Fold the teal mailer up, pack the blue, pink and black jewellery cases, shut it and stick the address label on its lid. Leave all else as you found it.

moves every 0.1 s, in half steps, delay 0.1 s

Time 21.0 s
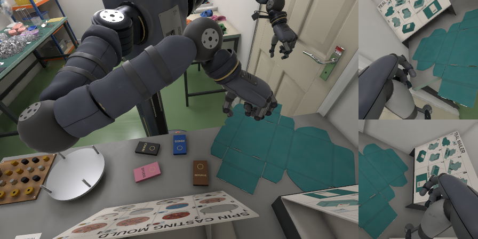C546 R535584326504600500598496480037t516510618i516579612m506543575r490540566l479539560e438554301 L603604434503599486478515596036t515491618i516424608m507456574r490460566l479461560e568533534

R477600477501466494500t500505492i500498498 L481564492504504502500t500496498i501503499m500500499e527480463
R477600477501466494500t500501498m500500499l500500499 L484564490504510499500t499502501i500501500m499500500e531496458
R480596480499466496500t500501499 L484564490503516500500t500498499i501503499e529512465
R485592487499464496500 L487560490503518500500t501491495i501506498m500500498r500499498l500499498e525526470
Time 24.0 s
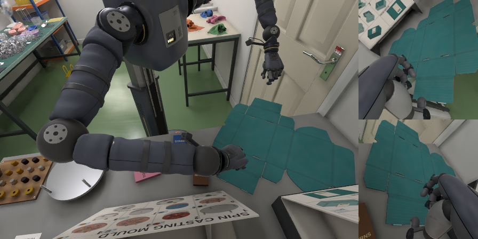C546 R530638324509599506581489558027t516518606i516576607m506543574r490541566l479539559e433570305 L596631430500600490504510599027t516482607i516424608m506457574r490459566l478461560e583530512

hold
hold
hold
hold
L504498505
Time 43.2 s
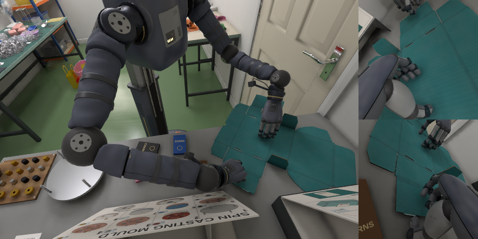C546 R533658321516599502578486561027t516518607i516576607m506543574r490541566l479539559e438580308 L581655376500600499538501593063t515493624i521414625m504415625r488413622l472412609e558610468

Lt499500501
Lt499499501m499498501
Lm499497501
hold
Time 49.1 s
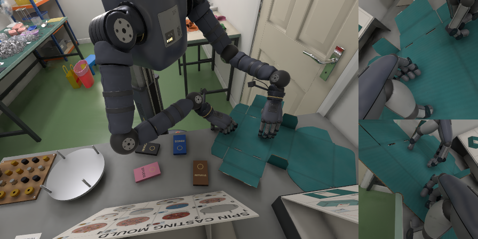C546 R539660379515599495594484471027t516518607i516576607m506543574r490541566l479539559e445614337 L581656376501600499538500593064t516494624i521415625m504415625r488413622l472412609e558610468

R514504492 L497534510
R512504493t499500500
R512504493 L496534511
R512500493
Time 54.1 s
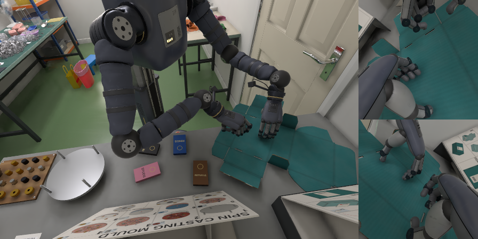C546 R547648366521598493593478471027t516518606i516576607m506543574r490541566l479539559e448608329 L581656376501600499538500593064t515494624i521415625m504415625r488413622l472412609e558610467

R446504438500468497500
R461506434500470497500
R481504456502482499500
R498504484
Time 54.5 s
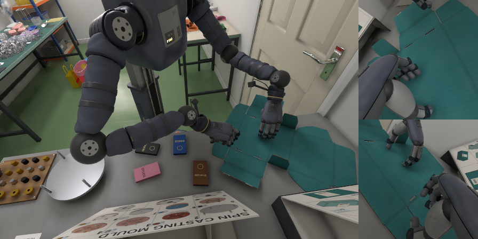C546 R534648354524597498597476494027t516518606i516576607m506543574r490541566l479539559e431591316 L581656376501600499538500593064t515494624i521415625m504415625r488413622l472412609e558610467

R505504496
hold
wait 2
R506504498
R509506495
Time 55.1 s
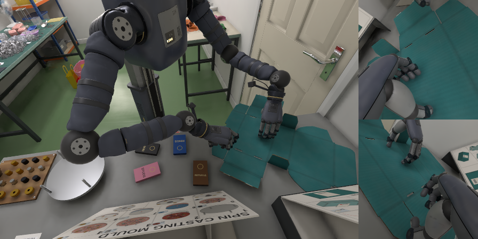C546 R533648352524597499597476496027t516518606i516576607m506543574r490541566l479539559e429589315 L581656376501600499538500593064t515494624i521415625m504415625r488413622l472412609e558610467

hold
hold
R507504505
R515504542499504498500
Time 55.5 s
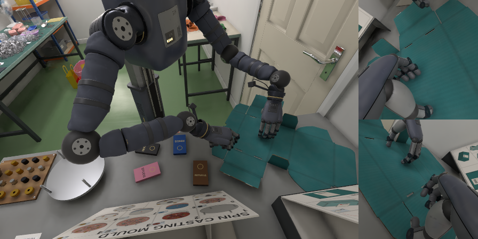C546 R534649352524597499597476496027t516518606i516576607m506543574r490541566l479539559e430589315 L581656376501600499538500593064t515494624i521415625m504415625r488413622l472412609e558610467

R523506581499506496500e529562541
R526506599501508494500e536574556
R528506600499510493500e537578567
R528510595499508493500
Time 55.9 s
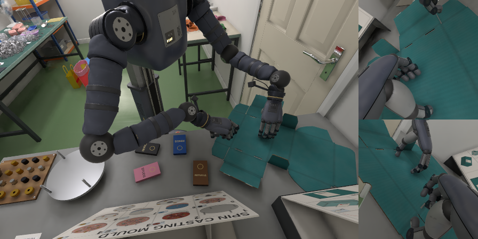C546 R537650367527596498596473492027t516518606i516576607m506543574r490541566l479539559e435600323 L581656376501600499538500593064t515494624i521416625m504415625r488413622l472412609e558610467

R529518586499508493500
R530528571499506493500
R529536556498504491500
R529542546498504491500
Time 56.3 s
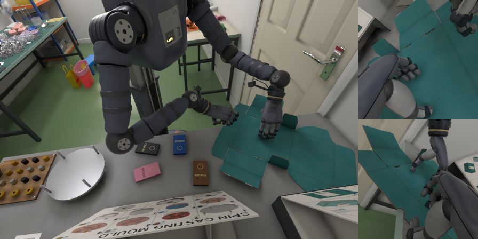C546 R543653386533594496593467487027t516518606i516576607m506543574r490541566l479539559e442615340 L581656376501600499538500593064t515494624i521415625m504415625r488413622l472412609e558610467

R531542539500504490500e515526549
R533534523500502490500
R533522507498500494500
R533512494499500496500
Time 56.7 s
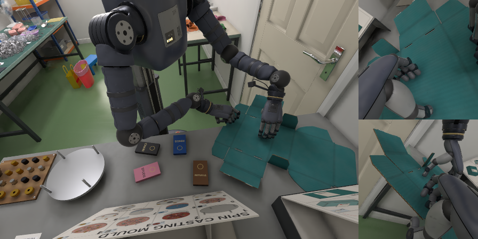C546 R550661395540592494590460485027t516518606i516576607m506543574r490541566l479539559e445621350 L581656376501600499538500593064t515494624i521415625m504415625r488413622l472412609e558610467

R532502485
R520486484502500503500
R509472488502502509500
R505468486501504512500
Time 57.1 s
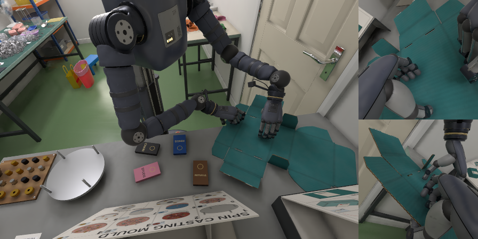C546 R555661393541591494590459485027t517518606i516576607m506543574r490541566l479539559e449621351 L581656376501600499538500593064t515494624i521415625m504415625r488413622l472412609e558610467

R504468479503506513500t499501500
R499474470503508513500
R497478464501508512500t497502499e509488475
R498480461503508510500
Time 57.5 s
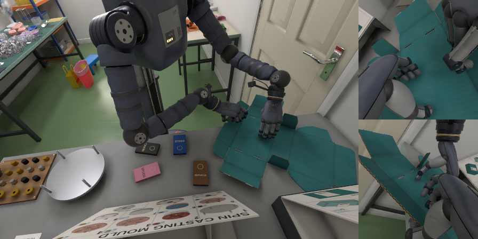C546 R554654390532594493592467480029t518516608i516576607m506543574r490541566l479539559e451620348 L581656376501600499538500593064t515494624i521415625m504415625r488413622l472412609e558610467

R499482460503508510500t497503498
R499484460502508509500
R502486458501510507500t497503497
R505488458502512509500
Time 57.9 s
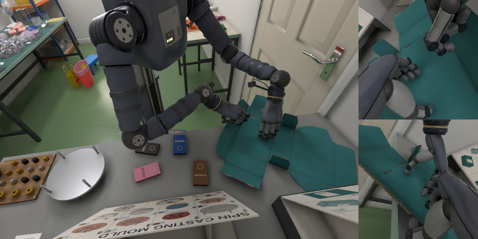C546 R552650382526596493593473474028t518517607i516576607m506543574r490541566l479539559e452618344 L581656376501600499538500593063t516493624i521415625m504415625r488413622l472412609e558610467

R507488457503512508500t496503498
R510488457502512506500t496502498
R512488457502512506500
R518490461501514504500t497501499
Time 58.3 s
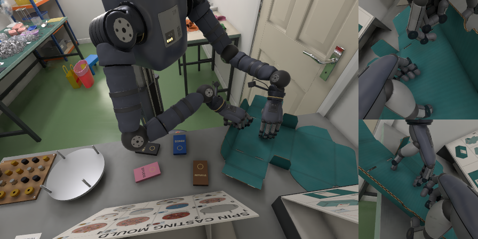C546 R552648374521598493591478465026t516519606i516576607m506543574r490541566l479539559e453617342 L581656376501600499537500593063t516493624i520414625m504414625r488413622l472412609e558610467

R523492462500516503500
R530498467498514501500t499500499e526498500
R535502470499514498500e527498502
R536506472498514497500t500500499
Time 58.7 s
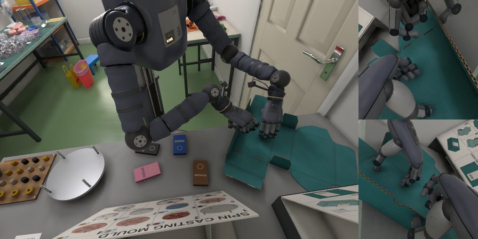C546 R556646367518598491587480456026t515519606i516576607m506543574r490541566l479539559e457616342 L581656376501600499537500593063t516493624i520414625m504414625r488413622l472412609e558610467

R535510473496512495500
R534516476496506495500t499500500
R531522478495502494500t499500500
R526524482t500500499
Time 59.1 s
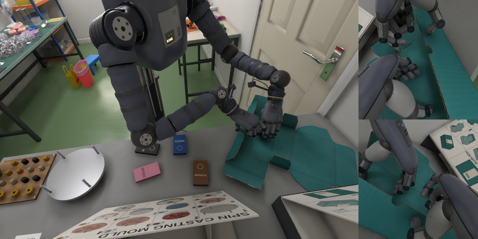C546 R562647362520597487583476449026t515518606i516576607m506543574r490541566l479539559e461617344 L581656376501600499537500593063t516493624i520414625m504414625r488413622l472412609e558610467

R517522486499500498500t501500500
R493504501502496503500t501500500
R470490513506492511500
R450492521505482509500
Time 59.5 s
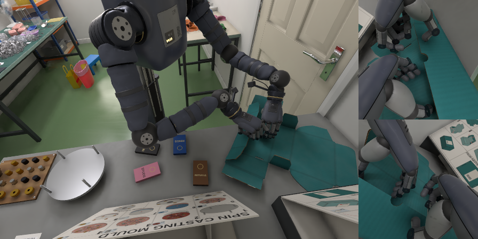C546 R564649361522597487583475450026t516518606i516576607m506543574r490541566l479539559e461616344 L581656376501600499537500593063t515493624i520414625m504414625r488413622l472412609e558610467

R442498520502472503500e441480457
R436508509501466502500
R435516492500466500500t501500500
R434512470500468497500
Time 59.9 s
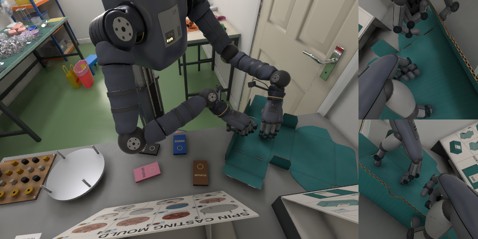C546 R551647365520598492592479466027t516518606i516576607m506543574r490541566l479539559e450613336 L581656376501600499537500593063t516493624i520414625m504414625r488413622l472412609e558610467

R435504452500468497500
R446504438500468497500
R462506436502472499500
R482504458502482499500t499500500
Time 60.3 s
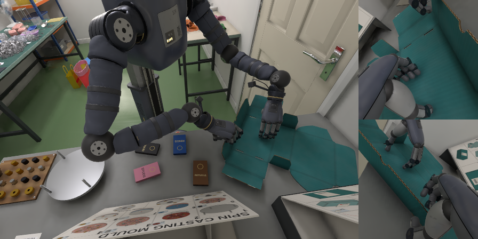C546 R537649356524597497597476490027t517518606i516576607m506543574r490541566l479539559e432598322 L581656376501600499537500593063t516493624i520415625m504415625r488413622l472412609e558610467

R496504485
hold
hold
R520502484500490503500
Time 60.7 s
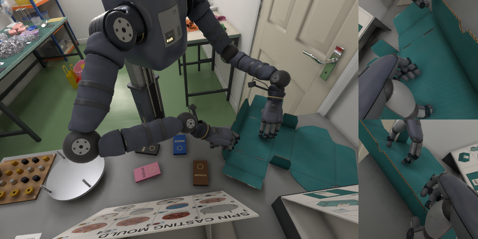C546 R534649351525597499597475498027t516518606i516576607m506543574r490541566l479539559e428591318 L581656376501600499537500593063t516493624i520415625m504415625r488413622l472412609e558610467

R536502472501480504500
R545496473501474502500
R545488483500470497500
R546484494501466494500
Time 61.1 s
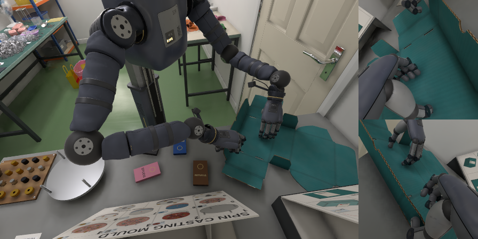C546 R540649347523597503597477510027t516518606i516576607m506543574r490541566l479539559e435586313 L581656376501600499537500593063t516493624i520415625m504415625r488413622l472412609e558610467

R546486504503464495500
R545490516503464495500
R541494524503466495500t501500500
R532498528505472496500e585434482
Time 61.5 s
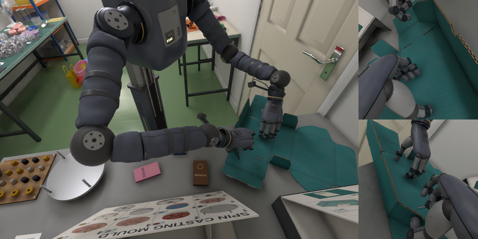C546 R549645349526596510589472535027t516518606i516576607m506543574r490541566l479539559e448576306 L581656376501600499537500593063t516493624i520415625m504415625r488413622l472412609e558610467

R524502517502482499500e568444490
R520506510500488500500t500501500e530494502
R518506514502484499500
R515510529503476498500
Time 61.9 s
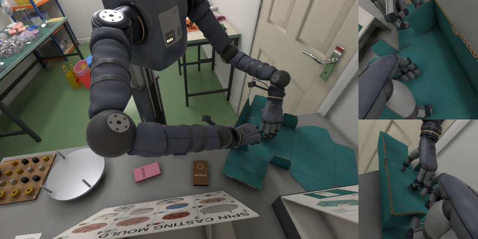C546 R555645353527595515582469548027t517517607i516576607m506543574r490541566l479539559e461566304 L581656376501600499537500593063t516493624i520414625m504415625r488413622l472412609e558610467

R516512536502472496500
R515516542503474495500
R508520542505476496500
R501520537503480498500
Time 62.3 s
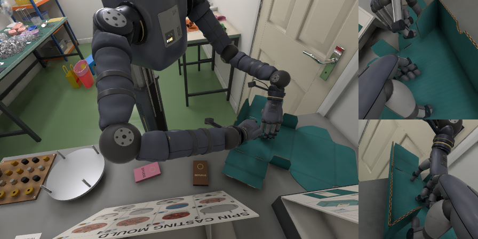C546 R557647361526594522570466562027t516518606i516576607m506543574r490541566l479539559e461580309 L581656376501600499537500593063t516493624i520415625m504415625r488413622l472412609e558610467

R498514527503488498500
R497492500500494500500
R496468475498498504500
R496448462498498504500t501500500
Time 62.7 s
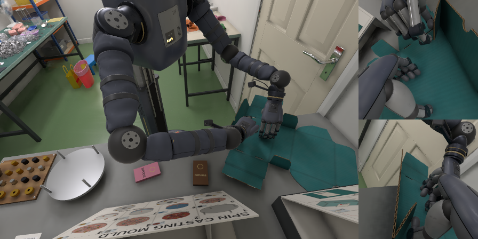C546 R556648366525593526563464569027t516518606i516576607m506543574r490541566l479539559e462584311 L581656376501600499537500593063t516493624i520415625m504415625r488413622l472412609e558610467

R496438462e484456477
R494434459498496501500e480454478
R487438454e472462481
R475458438501500502500t499500500e456474486
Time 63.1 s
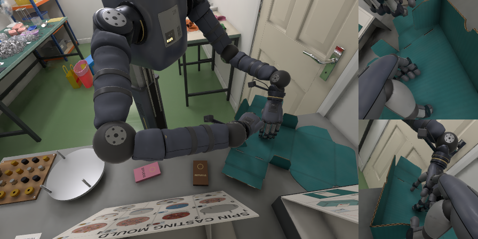C546 R554635358523594525562466571027t517518606i516576607m506543574r490541566l479539559e458575306 L581656376501600499537500593063t516493624i520415625m504415625r488413622l472412609e558610467

R461478424501504502500e444480490
R455490416e439482494
R455496416501504502500e444484496
R455498416501506502500e448482498
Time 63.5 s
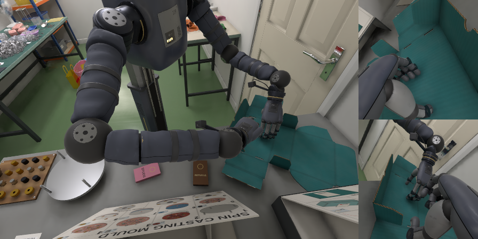C546 R545627343523594525563466570027t516518607i516576607m506543574r490541566l479539559e447570304 L581656376501600499537500593063t516493624i520414625m504415625r488413622l472412609e558610467

R458496424500506500500
R477498452
R495502484
hold
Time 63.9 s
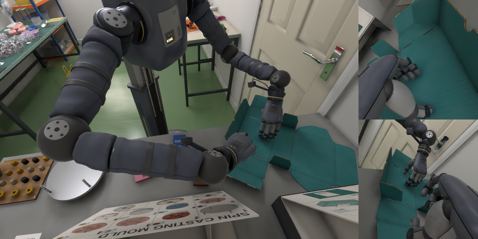C546 R536626328525594524565466568027t516518607i516576607m506543574r490541566l479539559e437566304 L581656376501600499537500593063t516493624i520415625m504415625r488413622l472412609e558610467

hold
hold
hold
Rt501498504i500503506m500500505r500499501
Rt502491513i500512515m499503521r500498512l501499504
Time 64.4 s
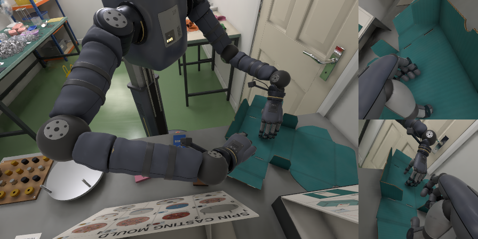C546 R536626328524594524565466568027t516518607i516576607m506543574r490541566l479539559e437566304 L581656376501600499537500593063t516493624i520415625m504415625r488413622l472412609e558610467

Rt501480517i501523517m498524543r498509538l501501526
Rt499474512i503525510m498555545r495539554l497524546
Rt501479504i505515502m499553529r496565542l491558541
Rt499489500i504506499m500537509r498551520l491560520
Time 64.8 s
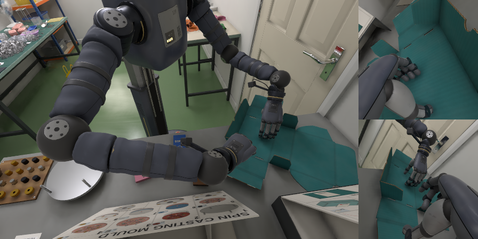C546 R536626328524594524565466568067t517500624i517600625m504564616r489547604l480539586e437566304 L581656376501600499537500593063t516493624i520415625m504415625r488413622l472412609e558610467

Rt498495499m500518500r502528501l495543497
Rr502513498l501513495
R505504496t499504501i500498501m500499500r501504498l501502499
R503522490500510497500t500514501i500486501m500488500r500493499l501490504
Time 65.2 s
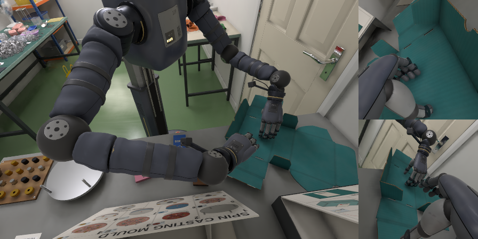C546 R536626328524594524565466568096t515488623i521605624m504605625r487601623l471600605e437566304 L581656376501600499537500593063t516493624i520415625m504415625r488413622l472412609e558610467

R504546482498524491500t500516501i500484501
R502560480497530490500t500513500m500489500r500489500l501491503
R502564480499530488500t500501500i501500500m500499500l500498501
R502566486498520491500t500513500i500494500m500494499r500493500l500498501
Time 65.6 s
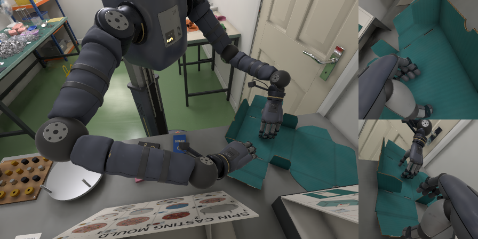C546 R536634325532593519573463558073t515503624i521590625m504593625r487594622l472591608e433569305 L581656376501600499537500593063t516493624i520415625m504415625r488413622l472412609e558610467

R499568493499508496500t500504500i500496500m500495500r500497500
R505554503502498499500i500496500m500495500r500497500
R512536519501492502500t500497500
R518520529501488504500m500499500
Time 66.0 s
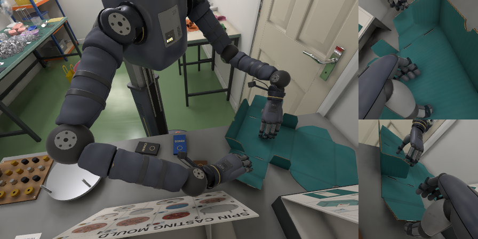C546 R536647323538591517575459552062t515509624i521586625m504587625r488588622l472589609e433578308 L581656376501600499537500593063t516493624i520415625m504415625r488413622l472412609e558610467

R519508534502484506500i500499500
R519496531502484506500
R520490525502486506500
R526486523501484504500t500501500
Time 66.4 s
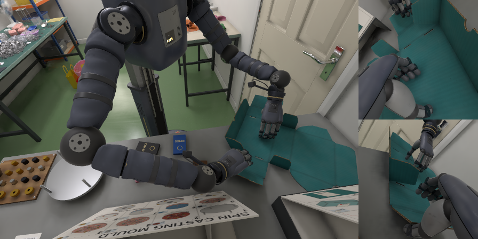C546 R539649330533592521571461559064t515507625i521586626m504586625r488587622l472589609e438580308 L581656376501600499537500593063t516493624i520415625m504415625r488413622l472412609e558610467

R530484522501482504500
R533478520504484505500
R534474517504488505500
R535472516500490503500
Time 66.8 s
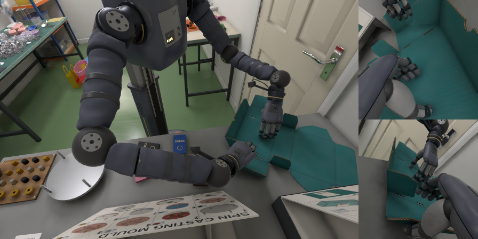C546 R544645336527593526564462567064t515507624i521586626m504586625r488587622l472589609e446580308 L581656376501600499537500593063t516493624i520415625m504415625r488413622l472412609e558610467

R538472516497490502500t500504500
R538472519497492505500t500505500
R537474522495494507500t499506500
R537478524494494505500t499507500
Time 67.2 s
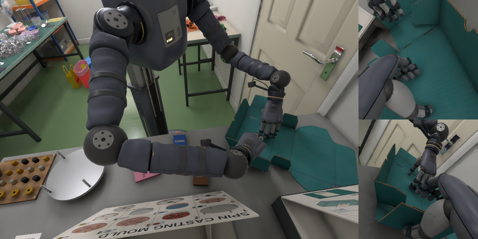C546 R550638340522594527560465572067t516504624i521586626m504586625r488587622l472589609e454578307 L581656376501600499537500593063t516493624i520415625m504415625r488413622l472412609e558610467

R536482530494494505500e539482498
R534486534494494505500t499506500
R532490538494494505500
R529494541492494506500t499505500
